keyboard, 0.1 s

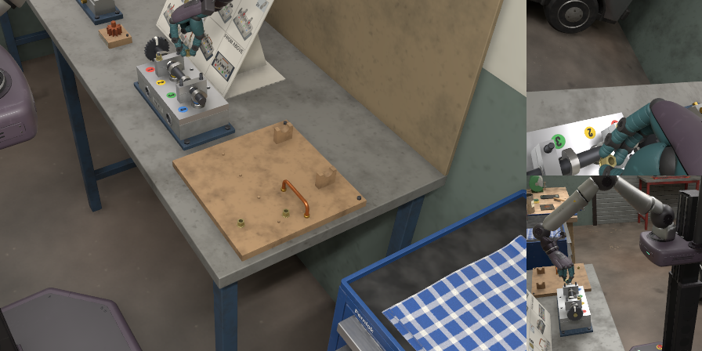R -150 810 1279, 0 100 0, -96 0 28, 5, tips 15 37 124, 24 56 125, 5 57 125, -11 43 56, -22 42 51. Base. Camera 971, 2 69 73, 100 -3 0

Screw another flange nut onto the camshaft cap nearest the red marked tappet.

> a6 f4 w15 q8 x5
